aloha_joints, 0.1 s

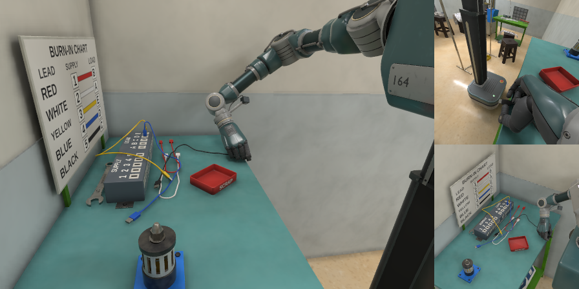R joints 41 81 -79 87 124 -77 -94, 264 -385 816, -42 -2 -91, -5 100 0, 8, tips 18 30 106, 18 63 108, 7 43 74, -10 40 66, -21 39 59. Torso joints 738. Base. Camera 516 367 1194, -17 -91 -39, -98 17 4
[0.720, 1.411, -1.382, 1.527, 2.158, -1.348, -1.642, 0.08, 0.018, 0.030, 0.106, 0.018, 0.063, 0.108, 0.007, 0.043, 0.074, -0.010, 0.040, 0.066, -0.021, 0.039, 0.059, 0.738, 0.000, 0.000, 0.000]

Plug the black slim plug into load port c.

[0.723, 1.414, -1.380, 1.531, 2.158, -1.352, -1.639, 0.10, 0.018, 0.030, 0.106, 0.018, 0.064, 0.108, 0.007, 0.043, 0.074, -0.010, 0.040, 0.066, -0.021, 0.039, 0.058, 0.738, 0.000, 0.000, 0.000]
